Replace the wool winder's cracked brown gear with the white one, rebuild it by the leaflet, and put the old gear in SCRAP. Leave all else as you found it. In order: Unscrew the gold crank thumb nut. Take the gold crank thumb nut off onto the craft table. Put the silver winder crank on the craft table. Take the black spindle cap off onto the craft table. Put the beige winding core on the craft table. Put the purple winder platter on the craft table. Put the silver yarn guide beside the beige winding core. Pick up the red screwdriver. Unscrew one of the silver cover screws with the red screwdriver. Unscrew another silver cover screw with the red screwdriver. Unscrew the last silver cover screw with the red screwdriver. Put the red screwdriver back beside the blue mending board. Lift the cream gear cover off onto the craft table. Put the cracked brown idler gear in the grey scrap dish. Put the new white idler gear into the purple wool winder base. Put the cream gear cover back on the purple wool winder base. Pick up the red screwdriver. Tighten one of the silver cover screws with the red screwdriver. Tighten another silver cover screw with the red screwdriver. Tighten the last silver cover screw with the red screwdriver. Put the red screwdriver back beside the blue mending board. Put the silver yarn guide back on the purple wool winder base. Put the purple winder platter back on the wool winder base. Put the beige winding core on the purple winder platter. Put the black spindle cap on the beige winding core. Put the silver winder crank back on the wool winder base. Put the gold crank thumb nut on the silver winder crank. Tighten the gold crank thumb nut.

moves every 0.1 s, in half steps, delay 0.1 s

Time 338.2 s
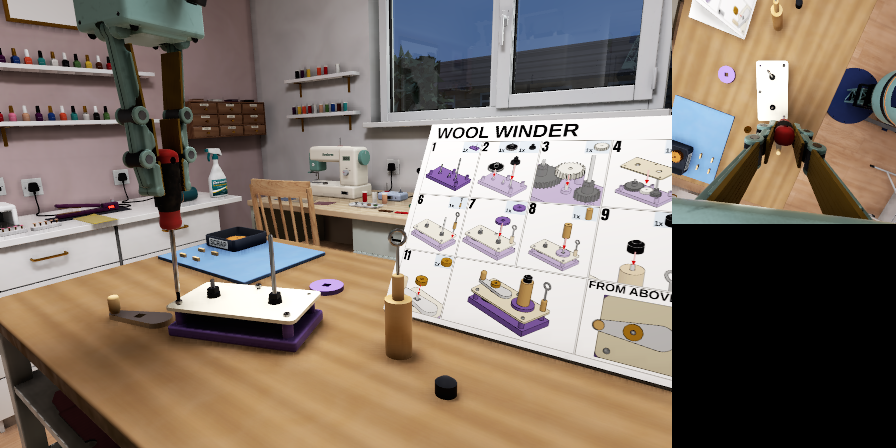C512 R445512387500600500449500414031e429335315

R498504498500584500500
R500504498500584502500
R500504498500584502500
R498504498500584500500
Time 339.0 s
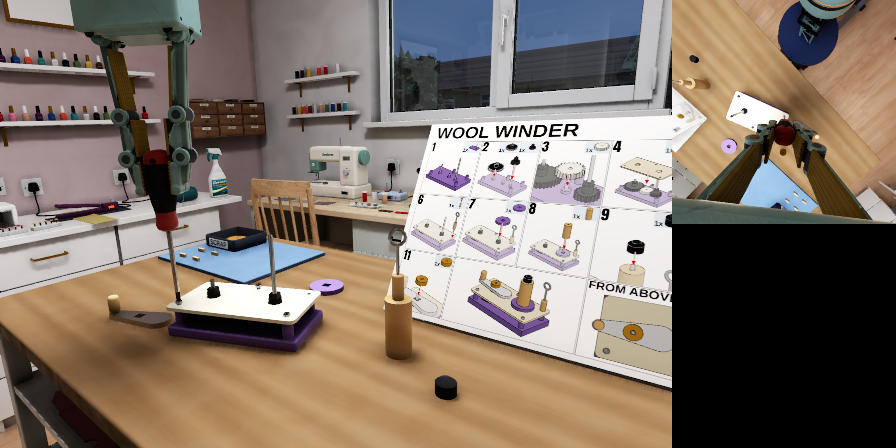C512 R444512386500600500400500504031e428335315

hold
R500502500
R500498500
R500496500500484500500
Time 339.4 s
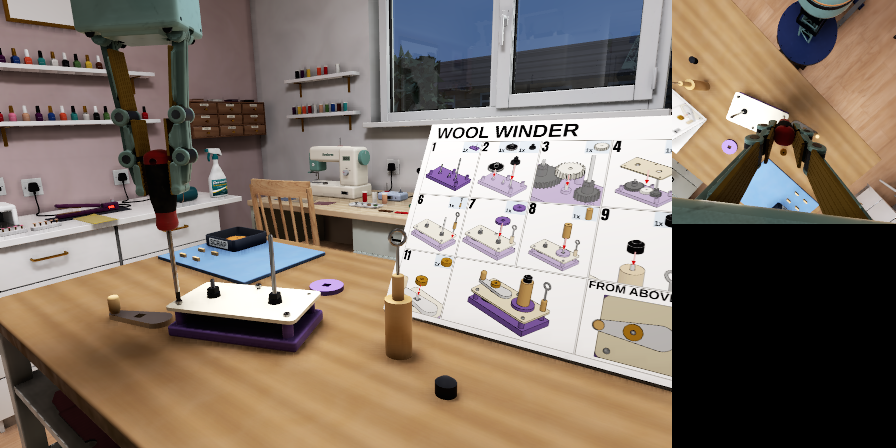C512 R444512386500600500400500504031e428335315

R500496500500452500500
R502498500500428500500
R502500502500420500500
R502500502500418500500
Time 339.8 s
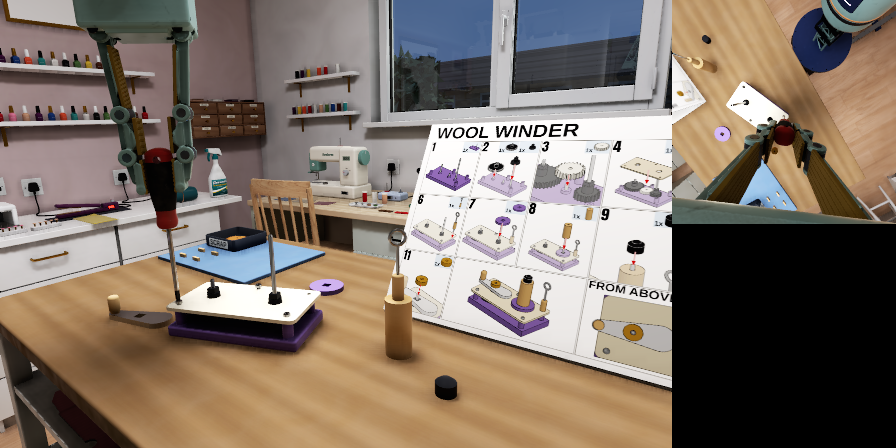C512 R444512386500600500403500474031e428335314

R502500502500418500500
R502500502500418500500
R502500502500418500500
R500500502500418500500
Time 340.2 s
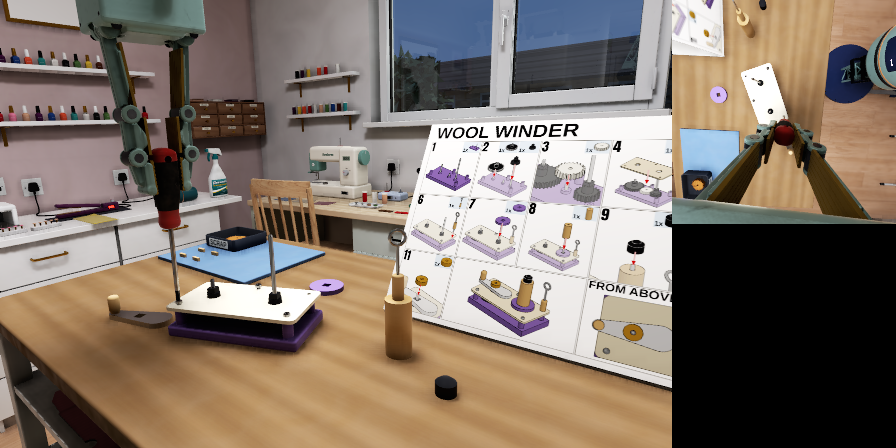C512 R445512387500600500436500423031e429335315

R500498502500418500500
R500498502500418500500
R500500502500418500500
R498500502500418500500
